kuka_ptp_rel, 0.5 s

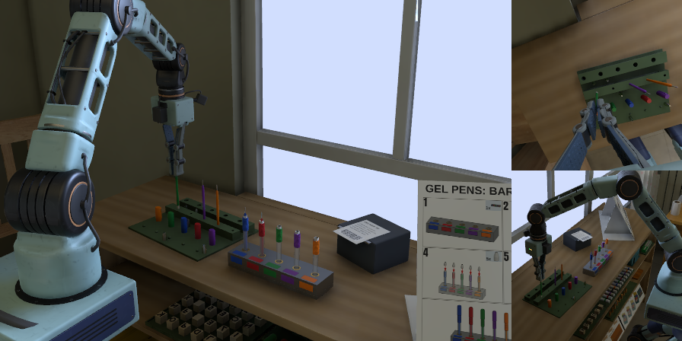R joints -20 34 2 84 -1 62 30, 549 198 141, 0 0 -100, -15 -99 0, 4. Torso joints 283. Camera -509 -759 644, 78 52 -34, 56 -83 -1

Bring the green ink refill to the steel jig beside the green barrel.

PTP_REL {A1 3.33, A2 -8.67, A3 -0.45, A4 -2.37, A5 0.54, A6 11.05, A7 -3.97}
GRIP(0.0)
